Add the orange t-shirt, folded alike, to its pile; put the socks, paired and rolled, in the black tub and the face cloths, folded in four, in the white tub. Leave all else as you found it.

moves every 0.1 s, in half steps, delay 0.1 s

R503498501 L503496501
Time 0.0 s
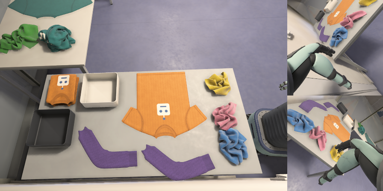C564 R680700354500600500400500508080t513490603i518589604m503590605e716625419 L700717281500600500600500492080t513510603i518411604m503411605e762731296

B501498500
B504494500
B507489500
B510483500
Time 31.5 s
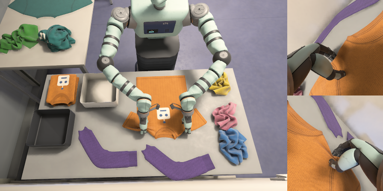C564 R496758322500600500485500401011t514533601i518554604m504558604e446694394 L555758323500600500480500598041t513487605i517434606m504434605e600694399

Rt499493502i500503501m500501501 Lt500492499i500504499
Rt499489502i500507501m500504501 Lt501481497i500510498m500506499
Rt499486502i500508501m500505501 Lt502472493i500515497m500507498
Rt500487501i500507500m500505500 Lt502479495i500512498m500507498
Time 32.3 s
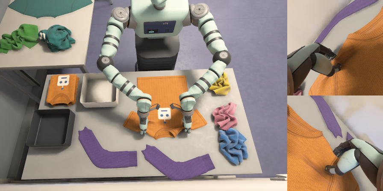C564 R496758322500600500485500401036t513515604i518563605m504564605e446694394 L555758323500600500480500598008t514467601i517447604m504444604e600694399

Rt500508500i500497500m500498500 Lt500506502i500498501m500499501
Rt501521496i500489498m500494499 L501498502t499510503i500495501m500497501
Rt503533490i499482495m500491497 Lt499512502i500493501m500496501
Rt503531488i499481494m500490497 Lt499512502
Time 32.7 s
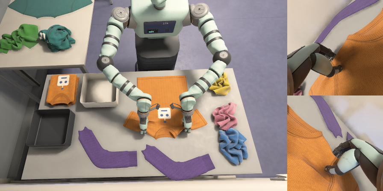C564 R496758322500600501485501401021t513524603i518557604m504560605e446694394 L555758323500600500480500598017t513472603i517444605m504442605e600694399

Rt502515494i500490497 Lt500511501
Rt500501501i500497500m500498500 Lt500510501
Rt499497502i500499501m500500501 Lt500508501
Rt499495503i500500501m500501502 Lt500507501
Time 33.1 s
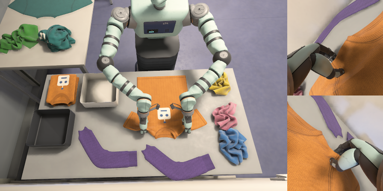C564 R496758322500600500485500401002t514537600i517551603m504553603e446694394 L555758323500600500480500598029t513482604i517440605m504440605e600694399

Rt499495503
Rt499495502i500501501m500500501
Lt500503500
Rt500496502 Lt500502500
Rt500496501i500501500 Lt500501500i500502500m500502500
Rt500495501 Lt500498500m500501500
Rt499492501i501504500m500502500 Lt501482496i500511497m500506498
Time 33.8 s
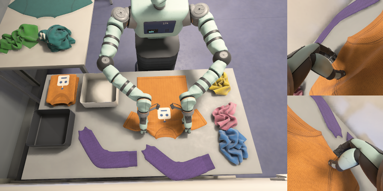C564 R496758322500600500485500401007t513532603i517552605m504553605e446694394 L555758323500600500480500598032t513485605i517440605m504440605e600694399

Rt499490502i501505501m500504501 Lt503469489i500519493m500510496
Rt499491502 Lt504465486i500522492m500512496
Rt500491502 Lt502479491i499513495
Rt500491501i500501500 Lt501492498i499506499m500503500
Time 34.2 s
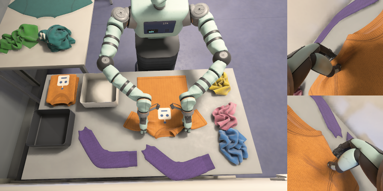C564 R496758322500600500485500401018t513526604i518557605m504557605e446694394 L555758323500600500480500598001t514465600i519452602m504450602e600694399

Rt500491501 Lt500497500i499504500m500501501
Rt500496501i500498500m500498500 Lt500500501i500503500
Rt500505499i499496499m500498499 Lt500501501i500502500m500500501
Rt501515496i499491497m500495498 Lt499505502i500498501m500497501
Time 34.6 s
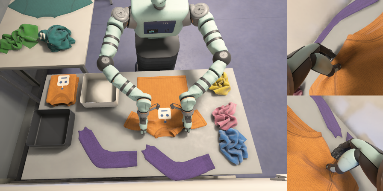C564 R496758322500600500485500401022t513521604i518556605m504556606e446694394 L555758323500600500480500598002t514466601i518452604m504451603e600694399

Rt502523492i499487495m500493497 Lt499509503i500495502m500495502
Ri500489496 Lt499509502i500494501
Rt501510497i500494499 Lt499509502i500495501
Rt501507498i500495499m500499500 Lt500505502i500500501m500501500
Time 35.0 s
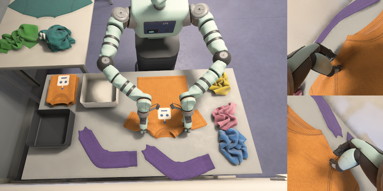C564 R496758322500600500485500401001t513535601i517548603m504550603e446694394 L555758323500600500480500598012t513471603i518447605m504446605e600694399

Rt502517492i499488495m500495498 Lt500498500i500504499m500502499
Ri499487495m500494499 Lt501488497i500510497m500505498
Rt502514494i500489496m500495499 Lt502480492i499514494m500507497
Rt502512495i500490497m500496499 Lt502482493
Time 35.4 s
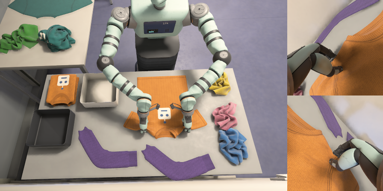C564 R496758322500600500485500401000t513536601i517548603m503549603e446694394 L555758323500600500480500598009t513470603i518450604m504448605e600694399

Rt503522489i500483493m501493497 Lt503477488i499515493m500508497
Rt503523488i499482492m501492497 Lt505473484i500518491m500508496
Rt504527484i500479490m501491496 Lt505472484i501519491
Rt505528483m500490495 Li502520490m501508496
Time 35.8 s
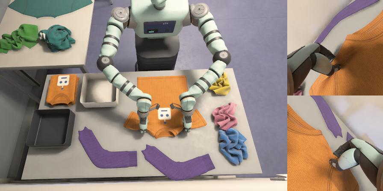C564 R496758322500600500485500401000t513536602i516548604m504548604e446694394 L555758323500600500480500598000t512465602i515452603m503453603e600694399

Ri500478489m500490495 Lt505472483
Lt505472483i500522490m501509497
Rt504529483 Lm500509496
Rt504529482i499477488m500491496 Lt505471483i499522489m500510496
Lt504470482m501510496
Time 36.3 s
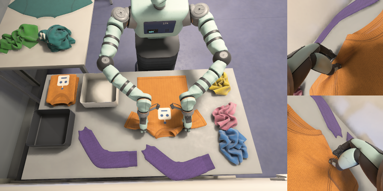C564 R496758322500600500485500401000t514536602i518548605m504546603e446694394 L555758323500600500480500598000t513465602i518453604m503454603e600694399

Li498522489
Li499523488
Rt504529482i499476488m501492496 Lt505469481m500510495
R499498503 L499498503
R499490503 L499490503
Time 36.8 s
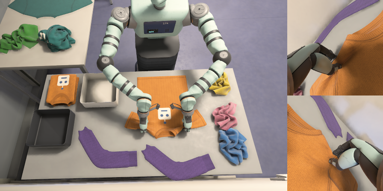C564 R496758322500600500485500401000t514536602i517548605m504545603e445694394 L555758323500600500480500598000t513465603i518453605m504454604e600694399

R501482502t504530482m500491496 L499482503
R501474502 L499474503
R499470503i499476487 L499470503
R499470503t504531481i499475487m501491495 L501470502
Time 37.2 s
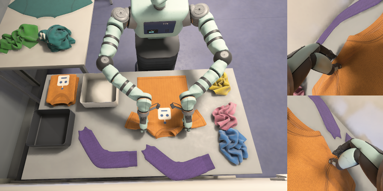C564 R496755322500600500485500401000t514536603i517548605m503544603e445691394 L555754323500600500480500598000t513465603i518453605m504454604e601692399

R501468502 L501470502
R501468502493500500500 L501468502495500499500
R499466503488500500500 L499464503488500500500e505482501
R499464503487500501500 L499462503486502499500
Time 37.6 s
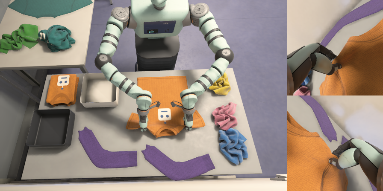C564 R496748322500600497485497401000t514536603i518548605m505544604e443688395 L555748322500600497480503598000t513465603i518453605m504454604e603688399

R499462503487500501500 L501462502486502499500
R498462501487500501500 L499462503488500500500
R500460500488498500500 L501460502488500500500
R500460500487498498500 L500460500486500499500
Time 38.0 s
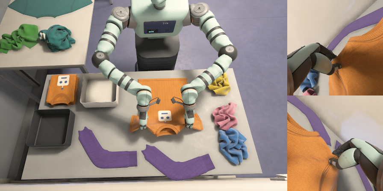C564 R496740321500599487485487402000t514537603i518549605m505544604e440685395 L555740322501599487481513597000t513465603i518453605m504454604e606685400

R500458500486500499500 L500458500486500499500
R500456500487500501500 L501456502487500498500
R500454500487500501500e497480502 L500456500487500498500
R500454500487500501500 L500454500487500501500
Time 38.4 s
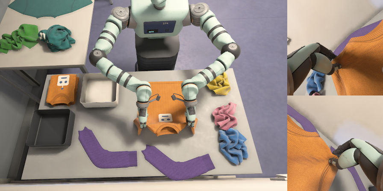C564 R496731320500597477485477404000t514537603i518549605m505544604e438681396 L555731321502597477481523595000t513465603i518453605m504454604e608682401

R500452500487500501500 L500452500487502501500
R499452498486500499500 L499452498486502499500e504482502
R499450498486498499500 L501450497486500499500e501480502
R499448498487498501500 L499448498487500501500
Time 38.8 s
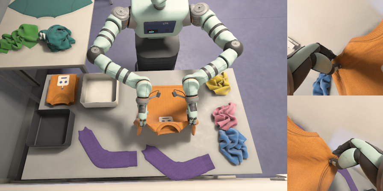C564 R496722319500594467486467407000t514537603i518549605m505544604e436677397 L555721320501594466482533593000t514465603i518453605m504454604e610677402

R499446498487500501500 L499446498486500499500
R501446497486500499500 L502446499487500498500
R501444497486500499500 L501444497488500500500
R499442498487500501500e502478503 L501442497486500499500
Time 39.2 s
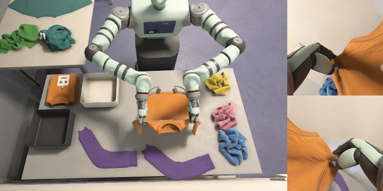C564 R496710318500590457486458410000t514537603i518549605m505544604e435674398 L555710319502590457482542589000t514465603i518453605m504454604e611674403

R498442497487500501500 L501440497486502499500
R500438496486500499500i498474486 L501440497486502499500
R500438496486500499500 L500440496486500499500
R500438496487498501500 L499436494486500499500m500510495e494480501
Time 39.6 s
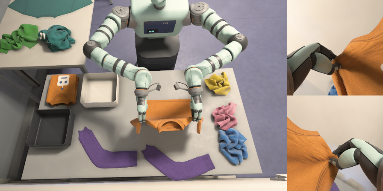C564 R496697316501586448486449415000t515537603i518549606m505544604e434669399 L555697317502585448483552584000t514465603i518453605m504454604e611670404

R500436496487498501500 L500436496487500501500e494478501
R499432494486500499500 L500432496486500499500t504469481
R499432494486500499500 L501432495486500499500i498524487
R499432494487500501500e507474505 L501430495486500499500
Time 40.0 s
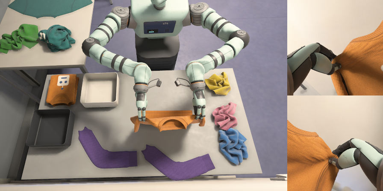C564 R496683314501580440487440421000t515537603i519549606m505544604e435666400 L555683315502580439484560578000t514465603i518452605m503455604e611665405

R500428496487500501500e513474502 L500430496486502499500
R500426496486500499500e510484501 L500428496486502499500t504469481m501510495
R500428493486500499500e513486499 L500426493487500501500
R500424493487500501500e516482500 L500424493487500501500
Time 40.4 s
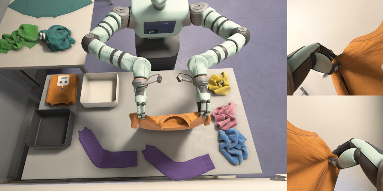C564 R496670312501574433487434426000t515537603i519549606m505544604e436661401 L555670313502574432484567573000t514464603i519452605m504455604e610662406

R500424493487498501500e515478503 L500424493486500499500
R499422494486498499500 L500422493486500499500
R500426496486500499500 L500426496487500498500
R499458498 L502458499493500500500
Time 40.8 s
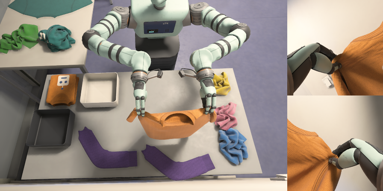C564 R495651309502566425487426434000t515537603i519549606m505544604e439655402 L555651311502566425484575565000t515464603i519452605m505455604e607656406

L500484500
hold
L499498503
hold
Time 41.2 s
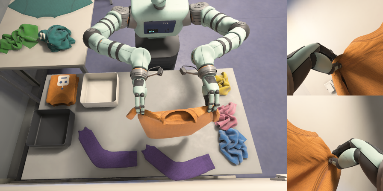C564 R496648309501565424487425436000t515537603i519549606m505544604e439655402 L555648310502564424485576563000t515464603i519452605m505455604e606656406

hold
hold
hold
hold
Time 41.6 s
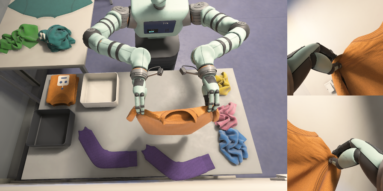C564 R496648309501565424487424436000t515537603i519549606m505544604e439655402 L555648310502564423485576563000t515464603i519452605m505455604e606656406

hold
hold
hold
hold
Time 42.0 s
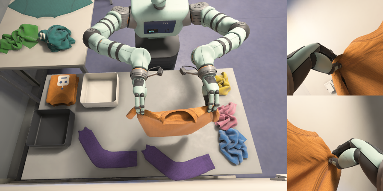C564 R496648309501565424487425436000t515537603i519549606m505544604e439655402 L555648310502564423485576563000t515464603i519452605m505455604e606656406

R499496503
hold
hold
hold
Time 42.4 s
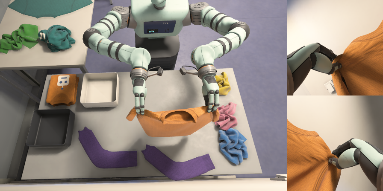C564 R495648309501565424487425436000t515537603i519549606m505544604e439655402 L555648310502564423485576563000t515464603i519452605m505455604e606656406

hold
hold
hold
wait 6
R500512496500496504500 L500512496500504496500
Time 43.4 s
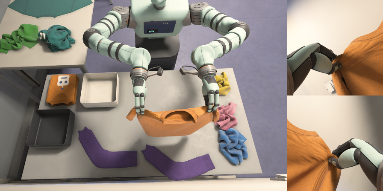C564 R495648309501565424487425436000t515537603i519549606m505544604e439655402 L555648310502564423485576563000t515464603i519452605m505455604e606656406

R499530487502492508500 L500530488502506492500
R501536486502492508500 L501536486502508492500
R501536490501492509500 L500534488502508492500e502514496
R500532496501492509500 L500534496502508492500e503510498
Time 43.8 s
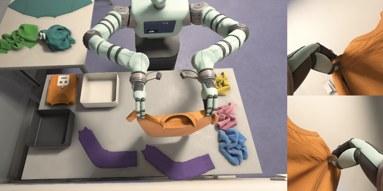C564 R496655306502566425494425434000t515537603i519549606m505544604e438658401 L555655307502565424492576565000t515464603i519452605m505455604e607659406

R498532501502492508500 L501530502502508492500
R499532503502492508500 L502530503502508492500
R499530503502494508500 L501530502502506492500
R500530507504494507500e494504501 L500530507503506494500
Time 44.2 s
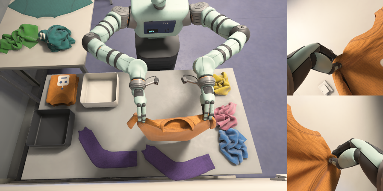C564 R496663305502567426503426433000t515537603i519549606m505544604e436661401 L556663306502566425500575566000t515464603i519452605m505455604e609661406

R500528516504494507500e489502504 L500530516505508493500
R500526528504494507500 L500528528505506493500t503469481
R499526535504492507500 L499526535506506494500
R498524540504492507500 L498524540506506494500m499511494
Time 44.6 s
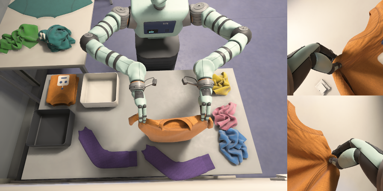C564 R496670309501569428510428431000t515537603i519549606m505544604e432662402 L555670310502569427507572569000t515464603i519452605m505455604e614663408

R498526545506494506500 L498526545505506493500i497526486e521498513
R498528545506494506500 L501528546505506493500
R498528545504494507500 L498528545506508494500t503468480
R499530542506494506500 L499528542506506494500
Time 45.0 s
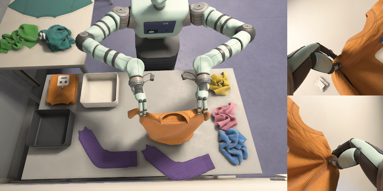C564 R495677318502571430517431430000t515537603i519549606m505544604e425663405 L555676320502571430514569571000t515464603i518452606m501458603e620663411

R500530539507494505500 L500530539506506494500
R498530540507494505500 L498530540507506496500
R499530542506494506500 L499530542507506496500
R500530544506494506500e489498509 L500532544507506496500i498527486
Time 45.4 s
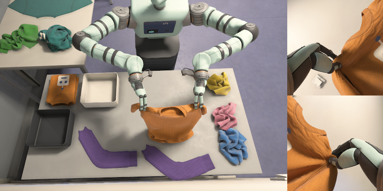C564 R495684327502575433523435428000t515537603i519549606m505544604e421664407 L555684328501574433520566573000t515463603i518451606m502458603e624665414

R500532544507494505500 L500530544507506496500
R498530545507494505500 L500530544507506496500
R498534545507494505500 L498534545508506493500
R498532545506494506500 L496534546508506493500e509500508
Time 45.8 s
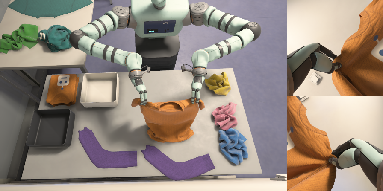C564 R495692337502578437529439426000t515537603i519549606m505544604e417665410 L555692338501577436526561575000t514463603i517451606m502458603e628666417

R499532547506494506500 L499534547507506496500
R500534548507496505500 L499532547507506496500
R499530547506496503500 L498530545506504494500
R499518531504496502500 L499518531
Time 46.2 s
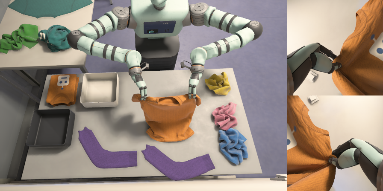C564 R495699345501580440534443425000t515537603i519549606m505544604e415666411 L555699346501580440531557576000t514463603i517451606m502458603e630666419

L500504512502502499500
hold
hold
hold
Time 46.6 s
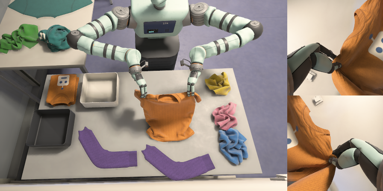C564 R495702349501581442536445424000t515537603i519549606m505544604e414667412 L554702350501581441533555577000t514463603i517451606m502458603e631667419

hold
L499498503
R501498502e502496499
R500500500e504490500
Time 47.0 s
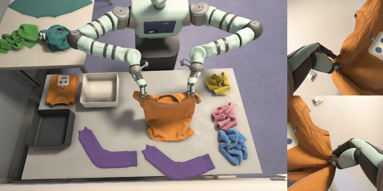C564 R495702349501581442536445424000t515537603i519549606m505544604e414667412 L554702350502581441533555577000t514463603i517451606m502458603e631667419

Re507488500 L499500503e495490499
Re507488500 Le493488500
Re508486502 Le494484501
Re508484502 Le492484502
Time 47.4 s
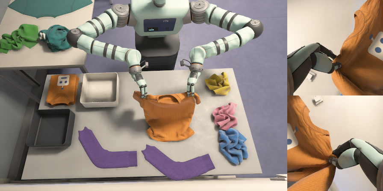C564 R495702348501581442536445425000t515537603i519549606m505544604e415664413 L554702350501581441533555577000t514463603i517451606m502458603e631665420

R499502503e508484502 Le489484501
Re509484504 Le490482503
Re511482503 Le490482503
Re511482503 Le490482503
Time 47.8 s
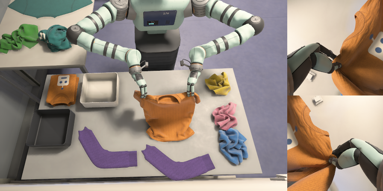C564 R495702349501581442536445424000t515537603i519549606m505544604e417658414 L554702350502581441533555577000t514463603i517451606m502458603e629659421

Re509484504 L501498502e490484503
R499496503e510484506 Le490484503
Re511484503 Le490484503
Re511486503 L499496503e490486503
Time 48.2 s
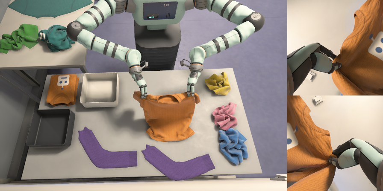C564 R495702349501581442536445424000t515537603i519549606m505544604e418654415 L555702350502581441533555577000t514463603i517451606m502458603e627655422

Re508490502 Le492488502
R499494503e506490503 Le494490501
Re507494500
L501494502
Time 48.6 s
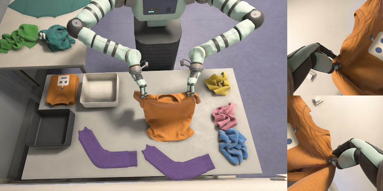C564 R495702349501581442536445424000t515537603i519549606m505544604e419653416 L554702350501581441533555577000t514463603i517451606m502458603e626653423

hold
hold
hold
hold
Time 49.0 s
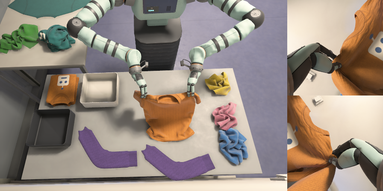C564 R495702349501581442536445424000t515537603i519549606m505544604e420652416 L555702350501581441533555577000t514463603i517451606m502458603e626653423

hold
hold
hold
hold
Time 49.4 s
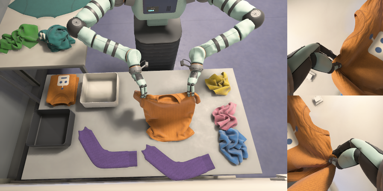C564 R495702349501581442536445424000t515537603i519549606m505544604e420652416 L554702350501581441533555577000t514463603i517451606m502458603e626653423

hold
hold
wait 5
R499510519503500501500 L499510522503500501500
R499526538505500501500 L499526538507500500500
